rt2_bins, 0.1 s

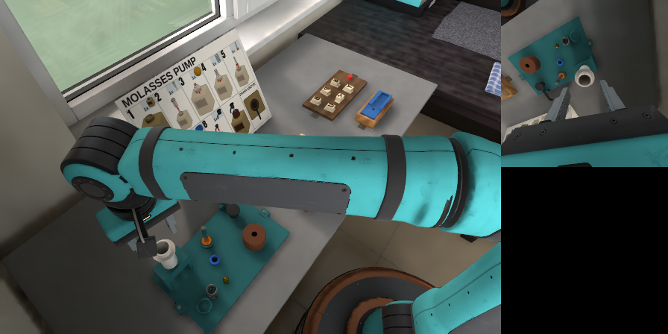R 508 389 209, 0 0 -100, 0 100 0, 56. Camera 217 403 725, 47 -38 -79, -63 -78 0

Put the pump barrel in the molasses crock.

0 128 128 128 128 128 128 126
